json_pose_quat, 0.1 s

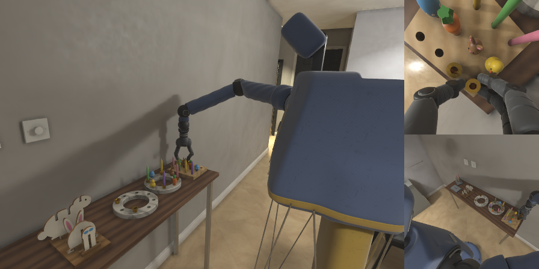R 792 -425 48, -1 0 -100, 86 51 -1, 24, tips 0 -24 176, 15 22 178, -15 23 178. Base. Camera 139 944 659, 34 -90 -26, -93 -36 3
{"arm": {"position": [0.792, -0.425, 0.048], "rotation": [0.001, -0.496, -0.869, 0.003], "gripper": 0.024, "thumb": [0.000, -0.024, 0.176], "index": [0.015, 0.022, 0.178], "middle": [-0.015, 0.023, 0.178]}, "base": [0.000, 0.000, 0.000]}

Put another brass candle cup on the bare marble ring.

{"arm": {"position": [0.791, -0.425, 0.048], "gripper": 0.016, "thumb": [0.000, -0.021, 0.176], "index": [0.015, 0.017, 0.178], "middle": [-0.015, 0.020, 0.178]}}
